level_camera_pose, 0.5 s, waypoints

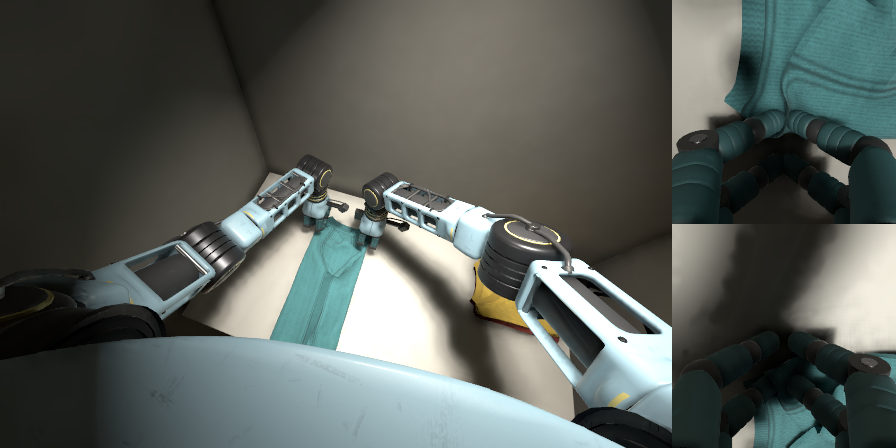R 99 702 349, -2 100 -6, -33 -6 -94, 5, tips 19 -11 131, 19 11 131, -19 10 130, -19 -12 131. L -55 703 407, -1 100 -5, -33 -5 -94, 0, tips 18 9 128, 19 -7 128, -19 -5 127, -19 5 127. Base. Camera 719, 0 87 50, 100 0 0
R525676337498600494467494406005t500500500i500500500m500500500r500500500 L486676352499600495467495406000t500500500i500500500m500500500r500500500 B500500500

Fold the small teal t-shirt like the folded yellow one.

R524676336498600493467493406000t500509500i500492500m500493501r500504501 Lt500479489i500529479m500527481r500474481
